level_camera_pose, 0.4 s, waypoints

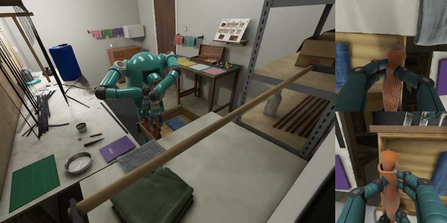R -186 687 955, -3 99 -14, 75 11 65, 7, tips 0 -12 143, 12 12 145, -12 12 145. L -111 686 862, 2 99 -16, -82 -8 -57, 7, tips 0 12 143, 12 -12 145, -12 -13 145. Base. Camera 1554, -3 54 84, 100 5 0
R453672489497599486575511565007t500500500i500500500m500500500 L472672465502599484418492443007t500500500i500500500m500500500 B500500500

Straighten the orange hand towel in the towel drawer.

R453672489497599486575511565000t500517491i500485494m500485494 L472672465502599484418492443000t500482491i500515493m500516493
